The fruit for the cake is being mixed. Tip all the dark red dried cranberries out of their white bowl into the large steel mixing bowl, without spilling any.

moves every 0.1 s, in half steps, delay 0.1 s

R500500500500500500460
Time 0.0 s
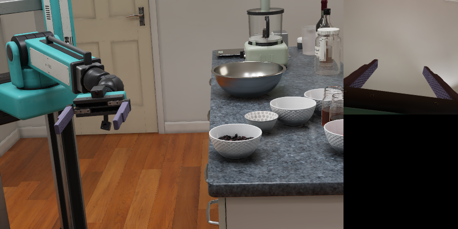C517 R445593532489507401599494489128e438586621

R504500502500500497460
R509500506501500494460
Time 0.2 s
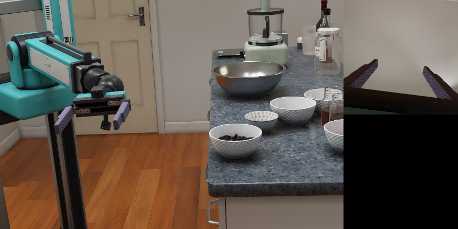C517 R445593532489507401599494489128e438586621

R520502510503502488500
R532502516506502481460
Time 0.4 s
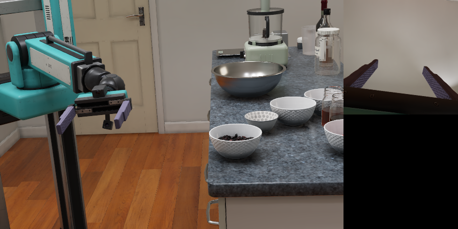C517 R446594533489508401599492489115e439586622

R546504526507504475460
R555504534509504468464
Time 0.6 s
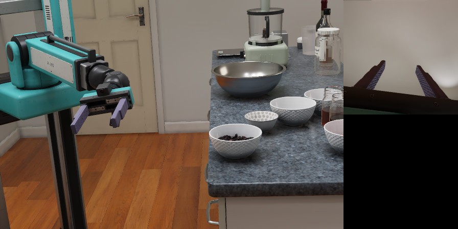C517 R452594536489512401597481487065e444584624

R562504537511504465500
R560506538512506462500
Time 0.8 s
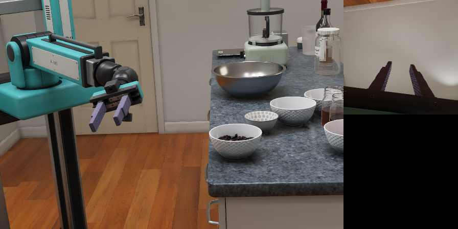C517 R456594539489516402595472485050e446583625

R561508539513506463500
R564508543514504465500
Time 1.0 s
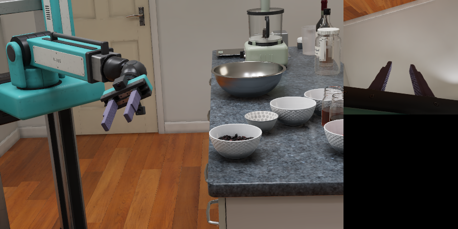C517 R465595544489523403588457480050e454579629

R562508544514506465500
R559508546514506465500
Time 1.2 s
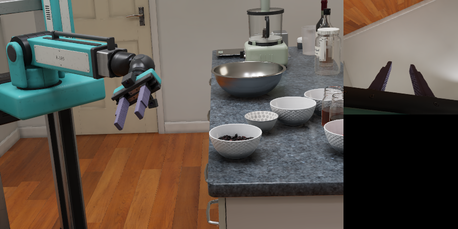C517 R471596548491529405582447476050e459576632

R560510548516506464500
R560510551517506465500
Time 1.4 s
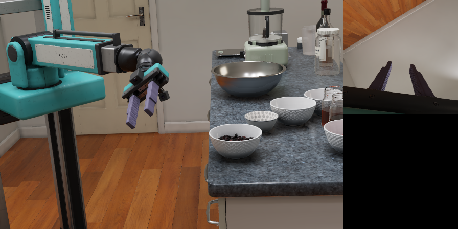C517 R478597554493535407573438471050e463573635

R560510551518506467500
R558512552521506467500
